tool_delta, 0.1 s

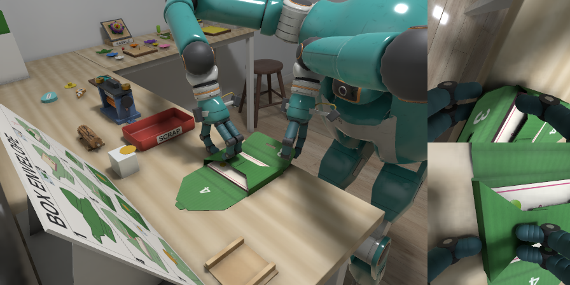R -7 422 615, 18 95 -25, 60 -30 -74, 33, tips 0 -26 129, 12 25 131, -12 25 131. L 142 417 583, -25 91 -33, -38 -41 -83, 33, tips 0 25 129, 12 -24 131, -12 -25 131. Base. Camera 436, -4 53 85, 100 7 0

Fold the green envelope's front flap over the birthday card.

R500498505501500500502t500500500i500502503m500501500 L492521486500500500486t500491495i500507496m500508496 B500500500
